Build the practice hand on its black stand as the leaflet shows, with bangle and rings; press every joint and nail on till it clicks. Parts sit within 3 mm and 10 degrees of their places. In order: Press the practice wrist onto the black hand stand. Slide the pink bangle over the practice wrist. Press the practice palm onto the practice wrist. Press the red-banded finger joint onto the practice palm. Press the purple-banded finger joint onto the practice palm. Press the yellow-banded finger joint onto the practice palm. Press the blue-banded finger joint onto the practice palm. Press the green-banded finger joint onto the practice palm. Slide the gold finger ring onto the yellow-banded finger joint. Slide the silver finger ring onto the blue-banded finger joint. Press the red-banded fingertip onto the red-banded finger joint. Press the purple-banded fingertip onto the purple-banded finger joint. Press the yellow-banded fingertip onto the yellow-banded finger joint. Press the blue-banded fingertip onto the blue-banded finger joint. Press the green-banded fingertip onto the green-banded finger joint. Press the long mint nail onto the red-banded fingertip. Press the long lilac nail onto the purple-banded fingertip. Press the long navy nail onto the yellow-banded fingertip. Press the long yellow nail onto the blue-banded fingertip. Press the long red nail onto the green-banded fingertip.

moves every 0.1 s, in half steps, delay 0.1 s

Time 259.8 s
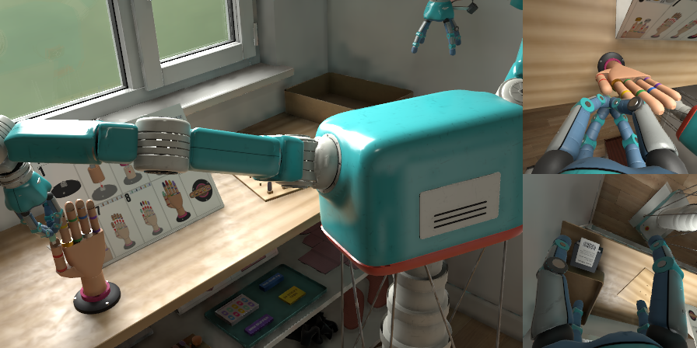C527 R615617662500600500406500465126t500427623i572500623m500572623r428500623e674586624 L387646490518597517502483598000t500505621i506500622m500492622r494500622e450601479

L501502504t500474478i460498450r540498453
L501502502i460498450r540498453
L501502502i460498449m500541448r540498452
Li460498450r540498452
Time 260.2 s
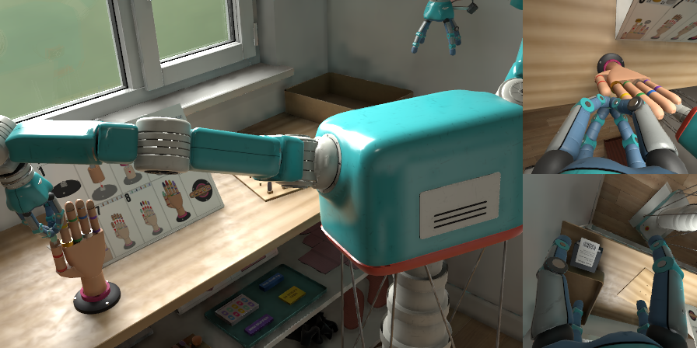C527 R615617662500600500406500465126t500427623i572500623m500572623r428500623e674586624 L388647491518597517501483599000t500506621i506500622m500492622r494500622e450601479

L500500500i460498450m500541449r540498452
L500502500i460498450r540498452
L500502500i460498450r540498453
L500502500i460498450r540498453
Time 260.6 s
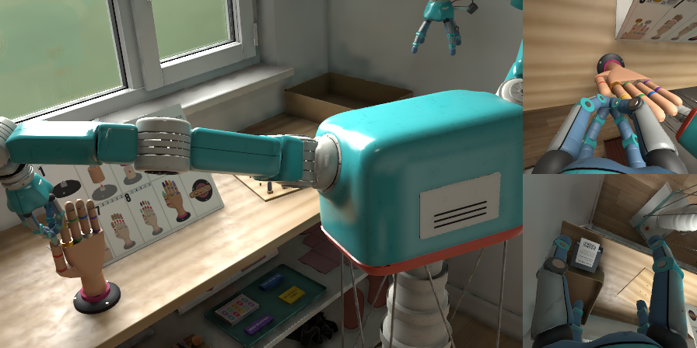C527 R615617662500600500406500465126t500427623i572500623m500572623r428500623e674586624 L388648491518597517501483599000t500506621i506500622m500492622r494500622e450601479

L500502500i460498449r540498452
L499504498i460498449r540498452
L499504498i460498449r540498452
Li460498449m500541448r540498452
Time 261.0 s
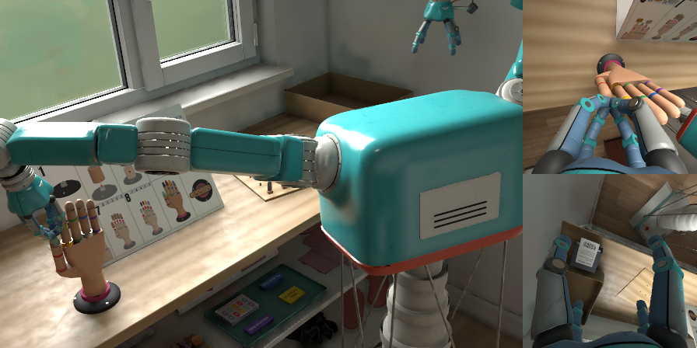C527 R615617662500600500406500465126t500427623i572500623m500572623r428500623e674586624 L388649491518597517501483599000t500506621i506500622m500492622r494500622e450601479

Li460498449r540498452
Li460498449r540498452
Li460498449r540498452
L502500499i460498449r540498452
L502504499i460498449r540498452
L502506499t500474479i460498449r540498453
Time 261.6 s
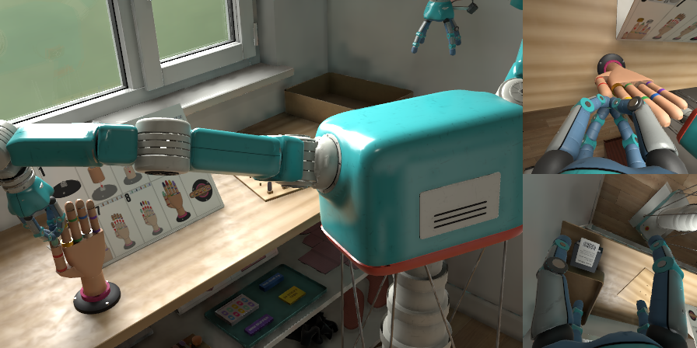C527 R615617662500600500406500465126t500427623i572500623m500572623r428500623e674586624 L388650491518597517501483599000t500506621i506500622m500492622r494500622e450601479

L500508500i460498449r540498453
L500512500i460498449r540498453
L501518502499500498500i460498449r540498453
L501520502i460498449r540498453
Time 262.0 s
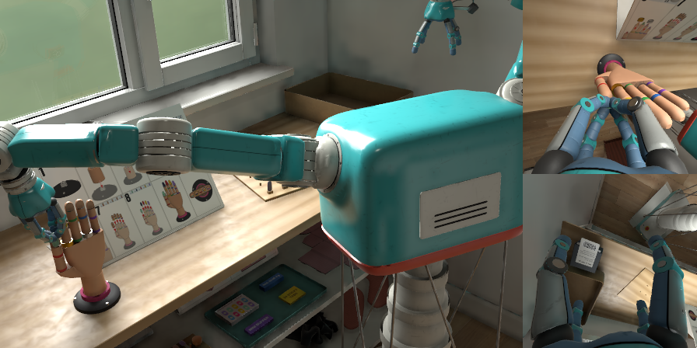C527 R615617662500600500406500465126t500427623i572500623m500572623r428500623e674586624 L388650491517597517501483598000t500506621i506500622m500492622r494500622e451601478

L501520502t500471472i460500453m500540454r541500452
hold
L498512501
L496504499
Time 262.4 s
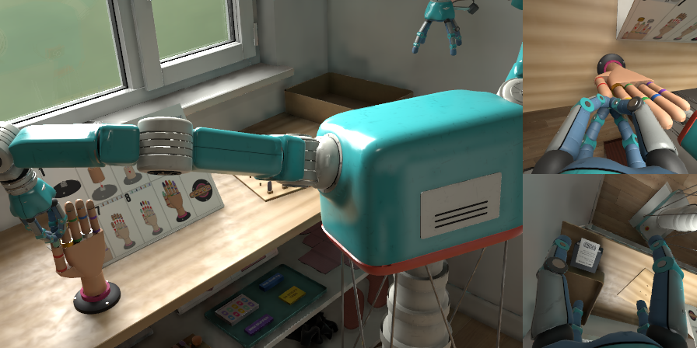C527 R616618662500600500406500465126t500427623i572500623m500572623r428500623e674586624 L388650491517597517500483598000t500505621i506500622m500492622r494500622e451601478

hold
L500504500
hold
hold
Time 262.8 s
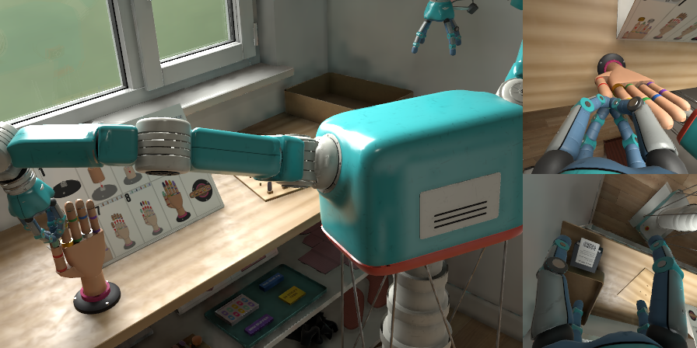C527 R615617662500600500406500465126t500427623i572500623m500572623r428500623e674586624 L388650491518597517500483599000t500505621i506500622m500492622r494500622e450601479

L500502500t500477480i466500466m500535467r535500466
L500500500t500491494i486500491m500514491r515500491
Lt500501500i501500500m500499500r499500500
Lt500502500i502500500m500498500r498500500
Lt500502500i503500500m500497500r498500500
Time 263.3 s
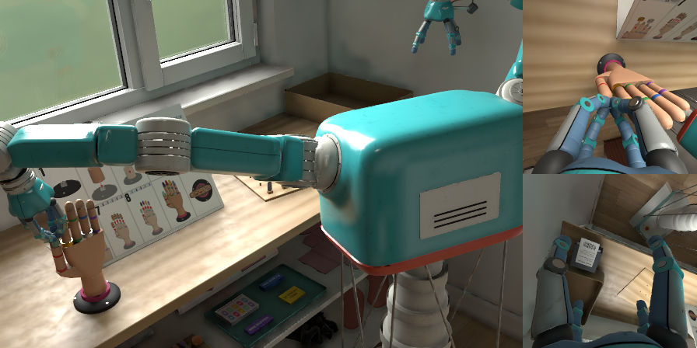C527 R615617662500600500406500465126t500427623i572500623m500572623r428500623e674586624 L388650491518597517501483599002t500507622i507500622m500491623r492500623e450601479

L499498498t500503499i504500500m500496499r497500499
L499486498t500502499i504500500
L500470500i504500501
L502458499t500501501i504500501m500499501r497500501
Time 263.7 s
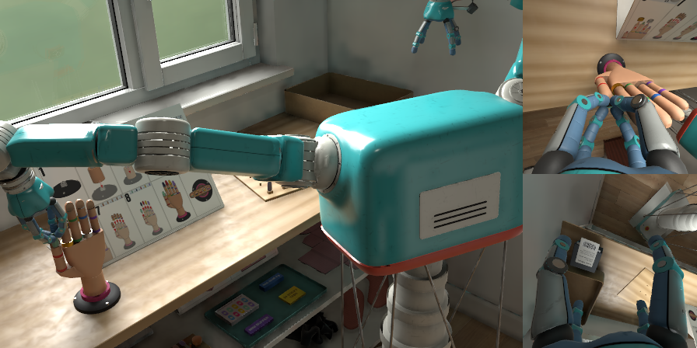C527 R615617662500600500406500465126t500427623i572500623m500572623r428500623e674586624 L388649491518597517500483599009t500510621i510500622m500487622r490500622e450601479

L501454498t500502502r497500501
L502452499t500503502m500499501
L502450499t500503501r498500500
L505444503i501500500
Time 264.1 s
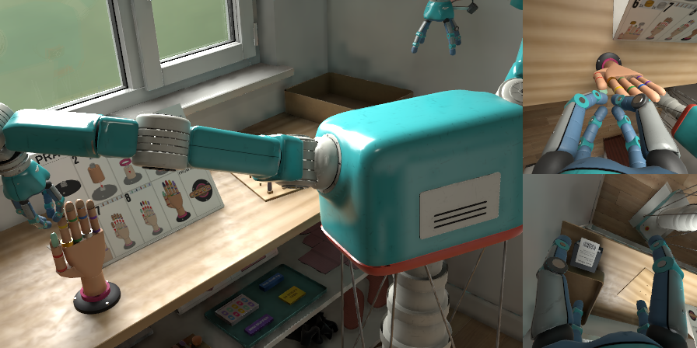C527 R615617662500600500406500465126t500427623i572500623m500572623r428500623e674586624 L388640491518597517501483599013t500512623i514500623m500486623r487500623e449600481

L513444511500502500500
L534454532499502502500t500501500
L557468552499502502500
L571486565499504502500e561464458
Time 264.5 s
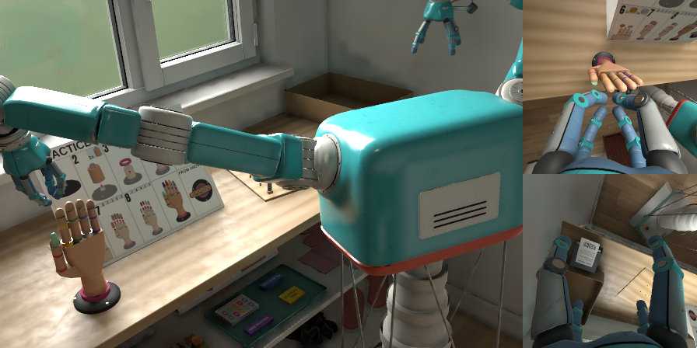C527 R615617662500600500406500465126t500427623i572500623m500572623r428500623e674586624 L391629494518597516501484599015t500514623i515500623m500485623r486500623e451596481

L572506571
L575518572498502501500e546486466
L575522572499504502500e537496471
L574524570e531496477
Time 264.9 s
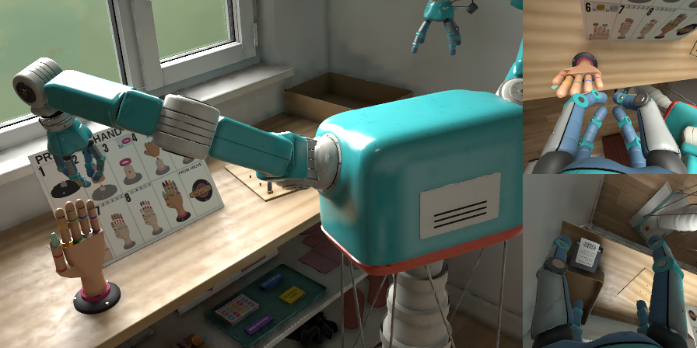C527 R615617662500600500406500465126t500427623i572500623m500572623r428500623e674586624 L407629509516598514504486599016t500515623i515500623m500485623r486500623e463591473

L574526570501504502500e523496485
L574526570499504502500e506512486
L574526570499504502500e490526486
L572526571499504502500e477532492
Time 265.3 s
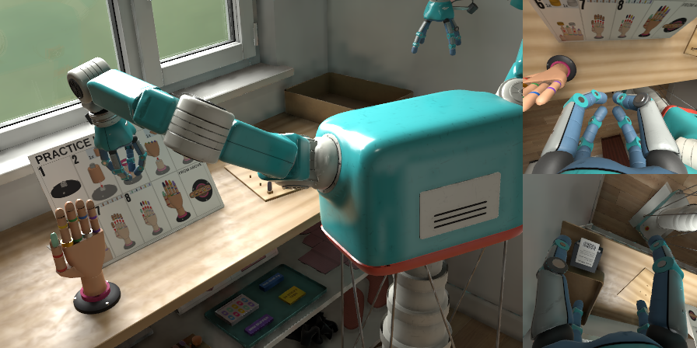C527 R615618662500600500406500465126t500427623i572500623m500572623r428500623e674586624 L424636525514598512507487599016t500515623i515500623m500485623r486500623e468591469

L572526571499504502500e474522505
L572526571499504502500e476508517
L574526570499504502500e472500525
L574526570497504503500e462500536
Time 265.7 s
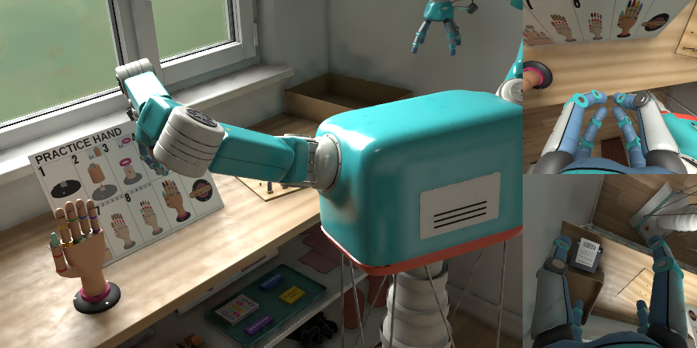C527 R615618662500600500406500465126t500427623i572500623m500572623r428500623e674586624 L440642541512599510511489599016t500515623i515500623m500485623r486500623e463595470

L574526570497504503500e451504547
L572526571499504502500e444512558
L572524569499504502500e435522571
L574526568499504502500
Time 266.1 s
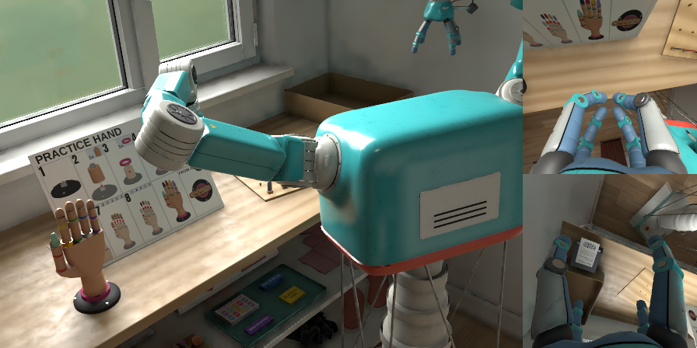C527 R615617662500600500406500465126t500427623i572500623m500572623r428500623e674586624 L456648557509599507515492599016t500515623i515500623m500485623r486500623e452596480

L574526570499504502500
L572526571499502502500
L575526572499502502500e442574652
L577526572497504503500
